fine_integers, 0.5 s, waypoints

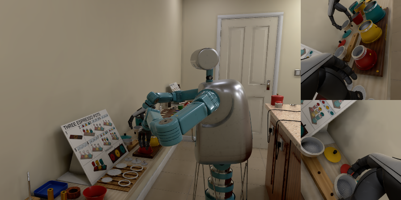R 552 -88 116, 0 1 -100, 95 32 0, 60, tips 15 9 125, 24 85 126, 6 84 126. L 403 191 91, -1 1 -100, -74 67 1, 27, tips 15 -26 125, 24 -67 126, 6 -68 125. Base. Camera -18 1403 551, 30 -94 -16, -95 -31 0
55217,-8825,11553,-18372,-25465,-94,6013,1544,941,12464,2406,8463,12581,630,8444,12553,40304,19085,9127,12775,-28675,-161,2663,1549,-2583,12493,2420,-6716,12559,632,-6776,12527,0,0,0

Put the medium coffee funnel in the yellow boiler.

44612,-4965,15893,-17994,-25731,-63,5928,1559,1034,12466,2403,8478,12581,628,8383,12570,39524,21852,5469,12086,-29016,-12,2156,1551,-2847,12393,2319,-6488,12559,632,-6581,12529,-5,-4,-1
